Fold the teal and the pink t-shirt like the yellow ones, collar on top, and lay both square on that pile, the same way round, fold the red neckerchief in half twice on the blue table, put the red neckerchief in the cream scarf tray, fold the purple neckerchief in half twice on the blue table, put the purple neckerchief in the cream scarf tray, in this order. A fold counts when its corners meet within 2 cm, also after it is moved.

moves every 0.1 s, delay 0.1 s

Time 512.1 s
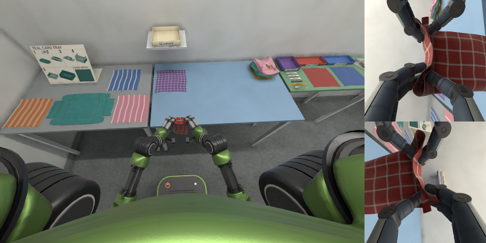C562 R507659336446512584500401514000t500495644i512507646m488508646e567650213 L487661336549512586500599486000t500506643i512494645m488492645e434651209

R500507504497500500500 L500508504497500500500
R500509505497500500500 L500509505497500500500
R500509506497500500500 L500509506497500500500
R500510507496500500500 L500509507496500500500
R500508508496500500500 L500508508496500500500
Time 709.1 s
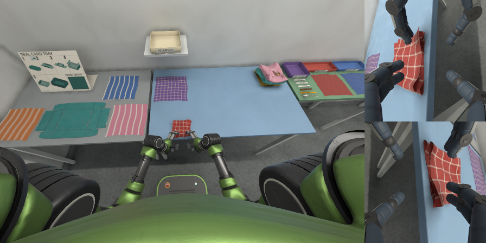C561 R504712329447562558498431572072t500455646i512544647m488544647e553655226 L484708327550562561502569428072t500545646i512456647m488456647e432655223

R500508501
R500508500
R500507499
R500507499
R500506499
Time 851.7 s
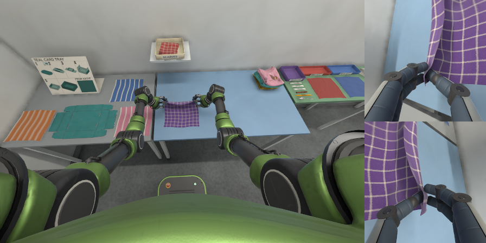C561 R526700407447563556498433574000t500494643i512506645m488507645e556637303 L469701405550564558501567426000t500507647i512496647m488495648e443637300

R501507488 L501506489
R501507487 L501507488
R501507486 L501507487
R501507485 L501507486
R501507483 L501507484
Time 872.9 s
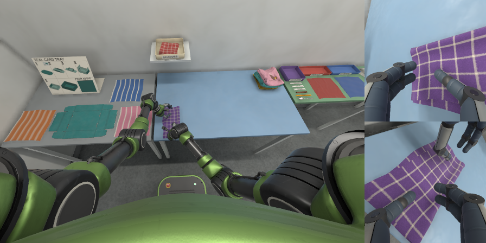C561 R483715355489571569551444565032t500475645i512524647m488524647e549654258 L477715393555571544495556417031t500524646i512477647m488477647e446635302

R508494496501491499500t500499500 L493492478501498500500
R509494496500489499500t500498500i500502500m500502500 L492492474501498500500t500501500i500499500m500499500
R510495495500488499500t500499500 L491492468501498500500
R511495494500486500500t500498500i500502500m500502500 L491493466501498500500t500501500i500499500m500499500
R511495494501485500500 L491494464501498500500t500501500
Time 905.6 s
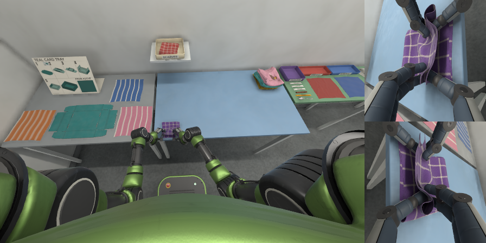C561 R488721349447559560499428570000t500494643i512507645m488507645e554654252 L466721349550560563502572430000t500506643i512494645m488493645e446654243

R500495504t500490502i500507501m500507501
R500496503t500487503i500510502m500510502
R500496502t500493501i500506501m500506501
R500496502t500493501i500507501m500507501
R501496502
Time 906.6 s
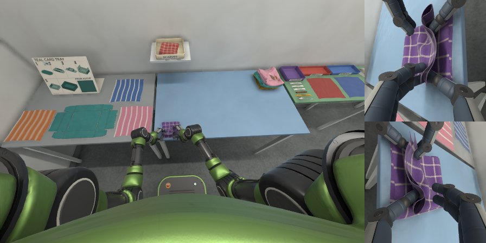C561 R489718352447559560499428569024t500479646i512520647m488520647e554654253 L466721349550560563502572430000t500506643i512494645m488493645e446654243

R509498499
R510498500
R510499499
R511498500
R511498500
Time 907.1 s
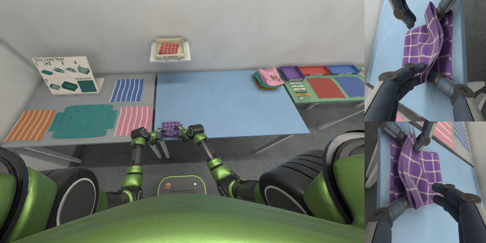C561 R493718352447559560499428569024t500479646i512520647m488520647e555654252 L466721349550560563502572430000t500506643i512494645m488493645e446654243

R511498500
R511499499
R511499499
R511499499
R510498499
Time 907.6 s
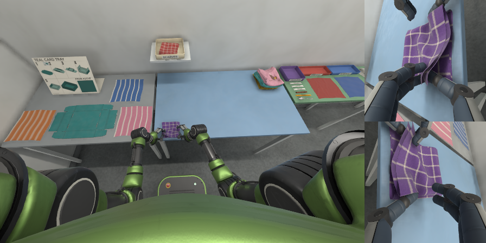C561 R497717352447559560499428569024t500479646i512520647m488520647e555654251 L466721349550560563502572430000t500506643i512494645m488493645e446654243

R509498500
R508498500
R507499500
R505499499
hold
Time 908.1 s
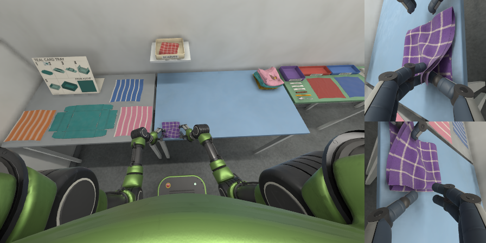C561 R500717352447559560499428570024t500479646i512520647m488520647e556654250 L466721349550560563502572430000t500506643i512494645m488493645e445654243

hold
hold
L500497501
L501495503t500497499i500503499m500503499
L501494504t500504501i500496501m500496501
L501495503t500509502i500493501m500493501
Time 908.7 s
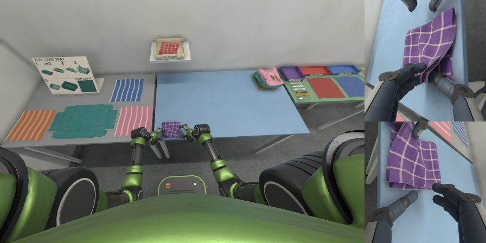C561 R501717352447559560499428569024t500479646i512520647m488520647e556654250 L466720349550560563502572430000t500506643i512494645m488493645e445654243

L501496502t500513502i500489501m500489501
L501497502t500508502i500493501m500494501
L501497502t500508501i500492501m500492501
L501497501
L499497500i500496500
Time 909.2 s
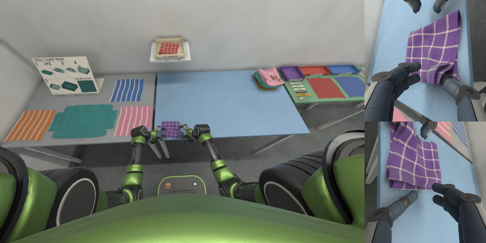C561 R501717352447559560499428569024t500479646i512520647m488520647e556654250 L467719351550560563502572430016t500517645i512484646m488484646e445654244

L496498499
L494499499
L492500498
L491500498
L490499498
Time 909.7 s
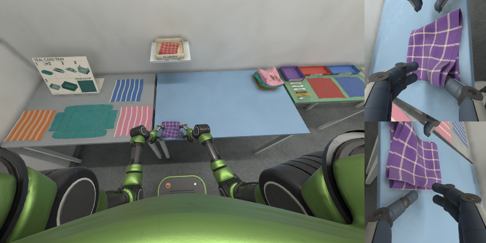C561 R501717352447559560499428569024t500479646i512520647m488520647e556654250 L465718351550560563502572430024t500521646i512480647m488480647e445654244

L490499498
L490499498
L490499498
L490499498
L490500498
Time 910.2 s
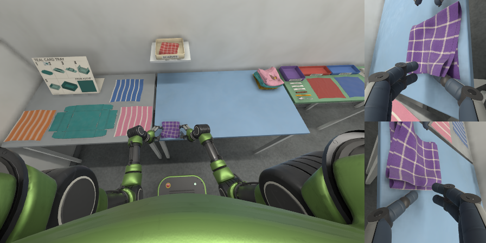C561 R501717352447559560499428569024t500479646i512520647m488520647e556654250 L461718350550560563502572430024t500521646i512480647m488480647e445654244

L490500498
L491500498
L493499498
L495499499
hold
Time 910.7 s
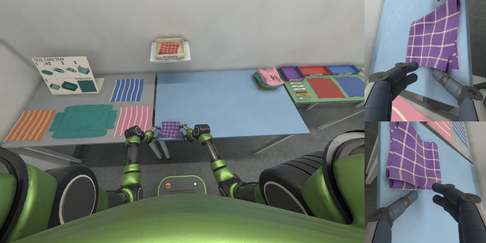C561 R501717352447559560499428569024t500479646i512520647m488520647e556654250 L458719350550560563502572430024t500521646i512480647m488480647e446654244

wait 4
L500500499
L500501499
L501501499499500500500
L501501499
L501501499498500500500
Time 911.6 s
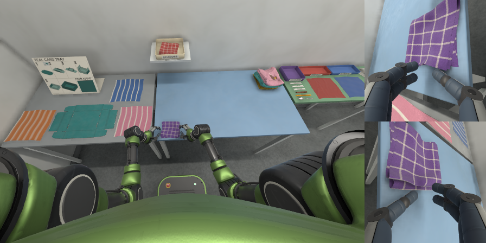C561 R501717352447559560499428569024t500479646i512520647m488520647e556654250 L457719350550560563502572430024t500521646i512480647m488480647e445654245

L501501499
L502500499
L503500498
L503499497
L504500497
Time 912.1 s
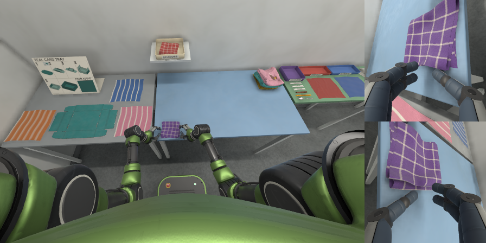C561 R501717352447559560499428569024t500479646i512520647m488520647e556654250 L458719350550561561502570429024t500521646i512480647m488480647e445654245

L504499497
L504500496
L504499496
L504500496
hold
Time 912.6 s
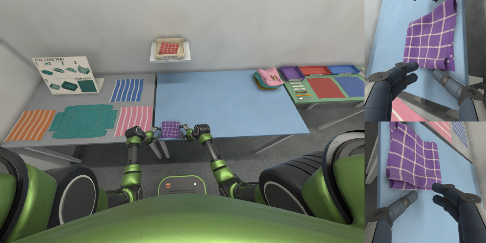C561 R501717352447559560499428569024t500479646i512520647m488520647e556654250 L459719349550561562502570429024t500521646i512480647m488480647e446654244

hold
L501499498
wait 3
L500500499
L499500499
L497500498
L496499498
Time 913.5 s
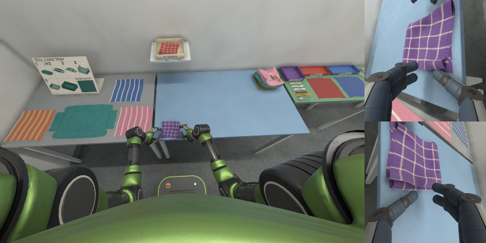C561 R501717352447559560499428569024t500479646i512520647m488520647e556654250 L460719348550561561502570429024t500521646i512480647m488480647e446654243

L496499497
L496499497
L495500497
L495499497
L495499497
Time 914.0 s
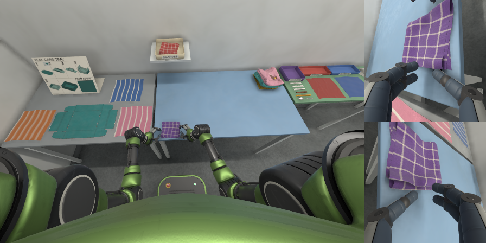C561 R501717352447559560499428569024t500479646i512520647m488520647e556654250 L458719347550561561502570429024t500521646i512480647m488480647e446654243

L495499496
L495498496
L495498496
L495498497
L496498497
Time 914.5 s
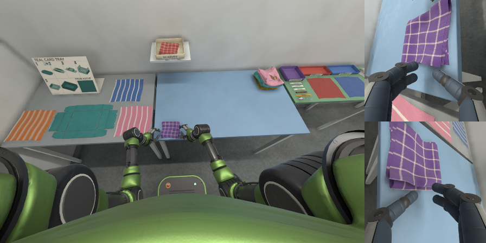C561 R501717352447559560499428569024t500479646i512520647m488520647e556654250 L456719346550561561502570429024t500521646i512480647m488480647e446654242

L497498498
hold
hold
hold
R501498497t500499500i500501500m500502500 L500498498t500501500i500499500m500499500
R501497494499500500500t500497500i500503500m500503500 L500496496t500503500i500497500m500497500
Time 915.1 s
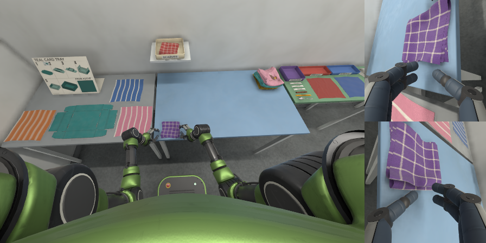C561 R501717352447559560499428569024t500479646i512520647m488520647e556654250 L455719346550561562502570429024t500521646i512480647m488480647e446654242

R501497492498500500500 L501495494499500500500
R500496491t500497500i500503500m500503500 L501494493t500504500i500496500m500497500
R499496490498500500500t500498500i500503500m500503500 L502494493498500500500m500498500
R499496489497500500500t500497500i500503500m500503500 L502494493498500500500t500503500i500496500m500497500
R499496488497500499500t500497500i500503500m500503500 L502494493498500500500t500503500m500497500
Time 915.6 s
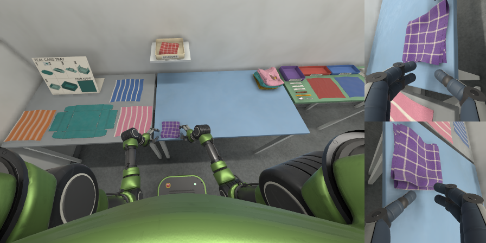C561 R501716350447560559499429571031t500475646i512523647m488523647e556654248 L455717344550561561502570428032t500525646i512476647m488476647e447654240

R499497488497500500500t500497500i500503500m500503500 L502495493498500500500t500503500i500497500m500496500
R499497488497500500500t500496500i500504500m500504500 L503496493498500500500t500503500i500497500m500496500
R498498489496500500500 L503497493497500500500t500503500i500497500m500496500
R497499489496500500500t500495500i500505500m500505500 L505498492496500500500t500504500i500496500m500496500
R495500488496500500500t500497500i500503500m500503500 L506499493496500500500
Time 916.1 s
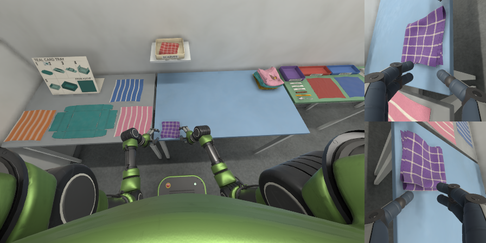C561 R501715345447563557499433574040t500471646i512528647m488528647e557654246 L456716342550563559502567426040t500529646i512472647m488472647e447654239

R493501488496500500500t500495500i500505500m500505500 L509500493496500500500t500505500i500495500m500495500
R491501488496500500500t500497500m500503500 L510501493496500500500t500503500m500497500
R489502489495500500500t500495500i500506500m500506500 L511501493496500500500t500506500i500494500m500494500
R489502491495500500500t500497500i500503500m500503500 L511501494496500499500t500503500i500497500m500497500
R489503494496500500500t500495500i500505500m500506500 L511502496496500499500t500505500i500495500m500495500
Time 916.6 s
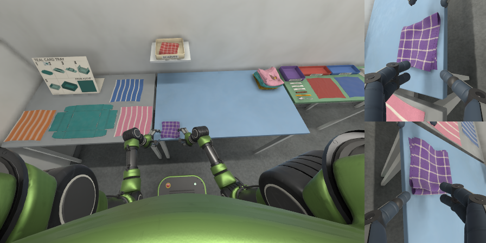C561 R498715341447566553498437578051t500465646i512534647m488533647e557654245 L459716339550567555502563422051t500535646i512466647m488466647e447654238

R489503496496500500500m500503500 L510502498496500499500
R489505498t500495500i500505500m500505500 L509503500496500500500t500504500i500495500m500495500
R490505499497499500500 L509504501496500500500t500503500
R491507500t500496500i500504500m500504500 L508506502t500504500i500496500m500496500
R491508501497500500500t500497500i500504500m500504500 L508507502497501500500t500504500i500497500m500496500
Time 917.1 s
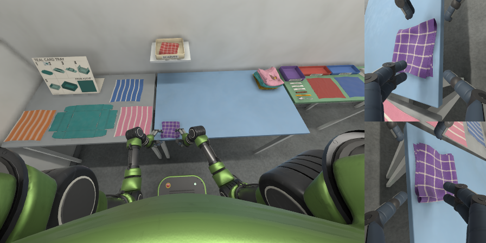C561 R493717340447569550499441581063t500459646i512539647m488539647e556654248 L463717338550569552502559419063t500540646i512460647m488460647e446654239

R491508502 L507508502i500497500
R491508502498500500500t500498500m500503500 L506508502498500500500t500503500i500497500
R492507502498500500500 L506508503498500500500i500498500
R493507502 L506507503498500500500
hold
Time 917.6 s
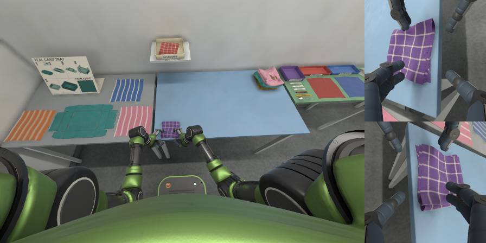C561 R490721340447571547498443582070t500456646i512543647m488543647e555654252 L465720339550571549502556417071t500545646i512457647m488457647e446654242

R498503501
hold
L500500499
hold
hold
R500501500 L500501500
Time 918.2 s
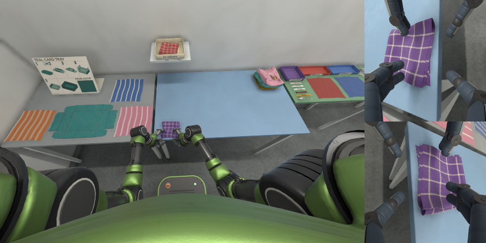C561 R489722341447571547498444583071t500456646i512543647m488544647e554654253 L466722340551572548502555416071t500545646i512456647m488457647e445654244

R500502500 L500502500
R500503500 L500504500
R500504499 L500505500
R500506499 L500506500
R500507500 L500506500
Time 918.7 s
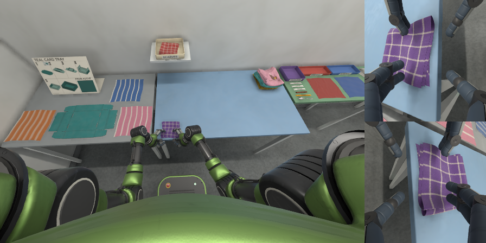C561 R489723341448571547498444583071t500456646i512543647m488544647e554654253 L466723340551572548502555416071t500545646i512456647m488457647e445654244

R500507500 L500507500
R500507501 L501507500
R500507500 L501508500
R500507500 L501507500m500499500
R501507500 L500507500
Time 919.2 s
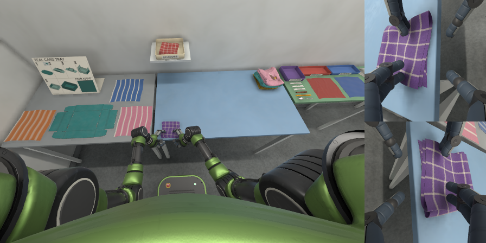C561 R489726341447571547498444583071t500456646i512543647m488544647e553654254 L466726340551572548502555416071t500545646i512456647m488457647e445654245

R501507500 L500506500
R501505500 L500505500
R500504500 L500504500i500501500
R500502499501500500500t500504499i500497499m500497499 L500503499501500500500t500496500i500503500m500503500
R500501498502500500500t500503500m500497500 L500501498t500497500
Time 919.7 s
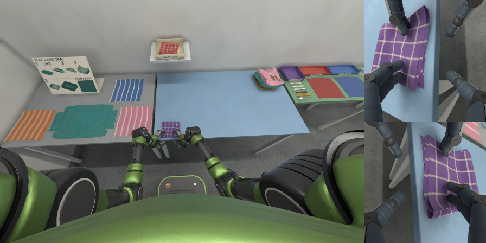C561 R489728342447571547498444583071t500456646i512543647m488544647e553654255 L466728341551571548502555417072t500545646i512457647m488455647e445654246

L500500497501500500500m500503500
R500500497t500507500i500495500m500493500 L500500497501500500500t500494499i500505499m500507499
R500499497501500500500t500503500i500497500m500495500 L500499497t500496500i500503500m500505500
R500498497t500505500i500495500m500495500 L500498497t500495500i500505500
R500497497m500495500 L501497497t500497500i500504500m500505500
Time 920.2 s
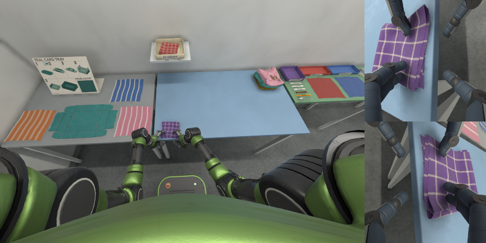C561 R489728341447570548498442582061t500462646i512538646m488542647e553654254 L466728340551571549502557418062t500539645i512462646m488457646e445654245

R500496497t500505500i500495500m500491500 L501497497t500495500i500505500m500509500
R501496498499500500500i500495500m500490500 L501497497t500495500i500505500m500511500
R501496498i500498500m500498500 L500496497499500500500t500498500i500502500m500501500
R501497498t500508498i500494499m500496499 L500497497t500493499i500505500m500504500
R500497497501500500500t500505500i500495500m500495500 L500497497500500500500t500495500i500505500m500507500
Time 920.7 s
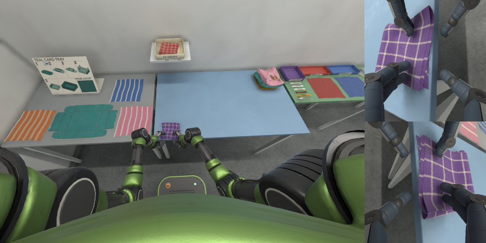C561 R489727341448570548498443582051t500467646i512533646m488536647e554654253 L466727339551571549502556417052t500534646i512467646m488463647e445654244

R500498496502500500500t500505500m500490500 L500498497502500500500t500495500m500512500
R500498495504500500500t500503501i500496501 L501498496504500500500t500496500i500505500m500512500
R500499495506500500500t500503500i500496500m500495500 L501499495506500500500t500496500i500505500m500506500
R500500495508500500500t500504500i500495500m500494500 L501500494508500500500t500495500i500505500m500506499
R500501495510500501500i500495500m500494500 L500501494509500500500i500505500m500506499
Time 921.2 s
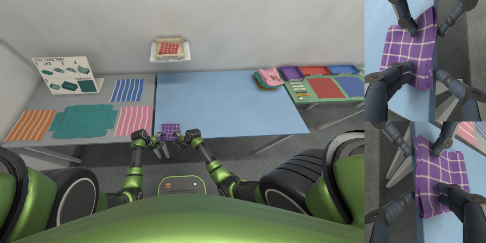C561 R489727339448568551498439579037t500474645i512526647m488529647e555654251 L466726338551569552502559420037t500526645i512474646m488471647e446654241

R501501495511500501500t500504500i500495500 L500501495511500500500t500496500i500505500
R501501495511500501500m500494499 L500501495511500500500m500506500
R501501495512500500500i500499500m500497499 L501501495512499501500t500497500i500504500m500505500
R500500494512500500500t500506498i500496499m500493498 L500501495512499501500m500505500
R500500494513500500500t500503500i500497500m500494500 L501501494513500501500t500497500i500503500m500506499
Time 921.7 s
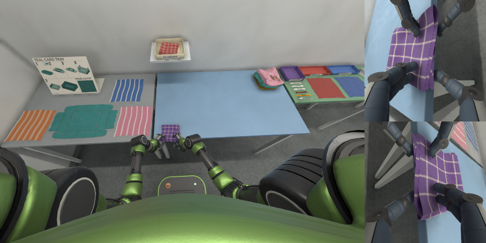C561 R489727338447560560498428570028t500478645i512521647m488524647e558654246 L466727337550561561502570429027t500521645i512480646m488475647e446654235

R500501494514500501500i500497500m500495500 L500501494514500500500m500506499
R500501495514500501500t500501501i500497500m500496500 L500501494515500500500t500497500i500503500m500506499
R501502495514500501500t500500501i500499500m500499499 L500501495515500500500i500502500m500506500
R501501495515500500500t500504499i500497499m500496499 L500501495515500501500t500498500i500502500
R501502495515500500500t500501500i500500501m500499500 L500502495515500501500m500506500
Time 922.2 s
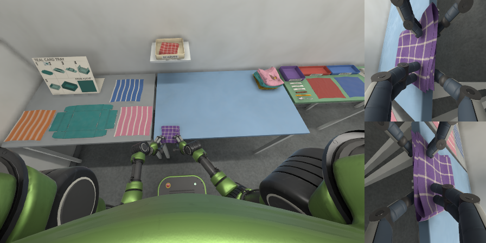C561 R489727337447548570499417556020t500481645i512517646m488520646e562654241 L466727336550548572501582443019t500518645i512483646m488480647e447652227

R500501495515500500500t500504498i500497499m500496499 L500502495515500501500t500497500i500502500m500503499
R500501496515500501500t500501500i500498500m500498500 L500502495515499500500t500498500m500505499
R500501496514500501500t500500501i500499500m500499500 L500502496515499500500t500496499i500503499m500505498
R500501497511500501500t500504499i500497499m500497499 Lt500492497i500506498m500509497
R500500498t500509497i500493498m500493498 Lt500489495i500509497m500512496
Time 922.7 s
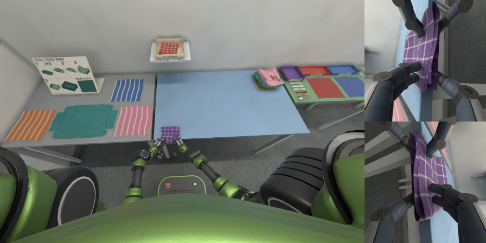C561 R489727335447533578499408538016t500484645i512515646m488518646e565653238 L466727334550533580501592461013t500514645i512486646m488483647e448651222

Rt500512495i500491497m500490497 L500500499503500501500m500511497
Lt500496499i500504499m500509498
Rt500505498i500494498 L500501499500500500500t500500501i500502500m500506499
Rt500501500i500496499m500495499 Lt500502501i500501500m500505498
Rt500499501i500498500m500497500 L500501499t500502502i500500501m500504499
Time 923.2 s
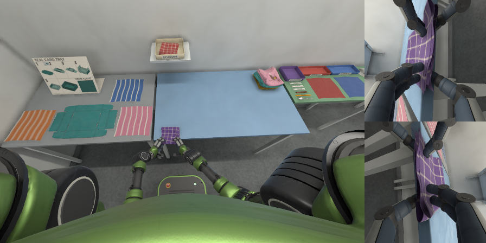C561 R489727335447529579500406534002t500493642i512510645m488514645e565653238 L466727334549530582501594465003t500508643i512490645m488485647e449651221

Rt500498502i500499501m500498500 Lt500503501
Rt500497502i500500501m500499500 Lt500502501i500499500m500503499
Lt500502501i500499500
hold
Rt500498501
Ri500501500m500499500 Lt500501500m500503499
R500498500498500500500t500498501 L501498499499500500500t500501500
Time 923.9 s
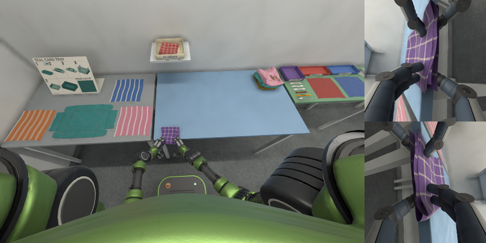C561 R489727335447529579500406534007t500489644i512511646m488515646e565653238 L466727334549530582501594465008t500512645i512489646m488484647e449651221

R500496500497500500500t500498501m500498500 L501496499498500500500i500499501
R500493500496500500500t500498501i500501500 L501493499497500500500t500502501m500503500
R500492499496500500500 L500492500496500500500t500501501
R499492499496500500500t500502499i500499500 L500492500496500500500t500498499i500502499m500503499
R500493499496500500500t500507497i500495498m500496498 L500493500496500500500t500492497i500507498m500506498
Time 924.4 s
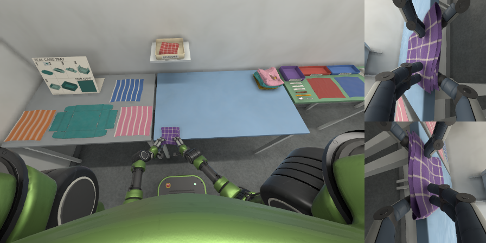C561 R489725335447533578500408538009t500487645i512512646m488514646e566653237 L466726334549533580501592461009t500514645i512488647m488487647e449651220

R500495500496500499500t500511495i500492497m500493497 L500494500496500500500t500487494i500510496m500509496
R500495500496500500500t500498501i500501501m500500501 L500495500
Rt500500501i500499500m500499500 L500496500497500499500i500507497m500507497
R500497500497500500500t500505498i500496499m500495499 L500497500t500492497
Rt500510496i500492497m500492497 L500498500498501500500m500506498
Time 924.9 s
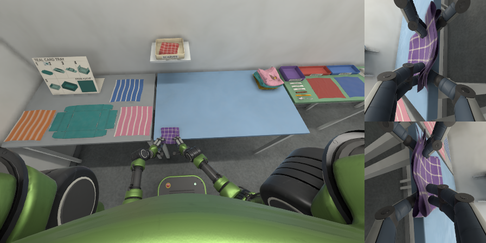C561 R489724335447537576499410543003t500491644i512510646m488511646e566653237 L466724334549537579501590457000t500508643i512492645m488491645e449651220

Ri500492497m500492497 L500499500498500500500
R500500499499500500500t500509496
R500500499499500500500 L501500499498500500500
hold
R500500499499500500500
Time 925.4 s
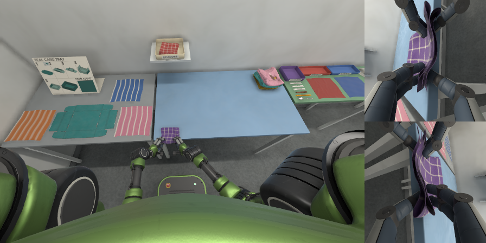C561 R489724335447538576499411545000t500492644i512508645m488510645e565653237 L466724334550539578501589455000t500508643i512491645m488490645e448651221

hold
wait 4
R500498500 L500498499
R500496501499500500500 L500496500499500500500
R500494501 L500495501
R500493502498500500500 L500493502
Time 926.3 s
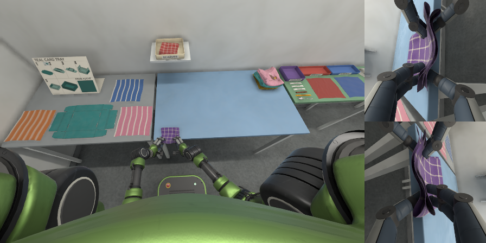C561 R489723335447539575499411546000t500492644i512508645m488510645e565653237 L467723334550539577501589454000t500508643i512491645m488490645e448651220

R500492503 L500492503499500500500
R500491503498500500500 L500491503498500500500i500508497
R500490504 L500490504
R500488504498500500500 L500488504498500500500
R500487505498500500500 L500487505498500500500
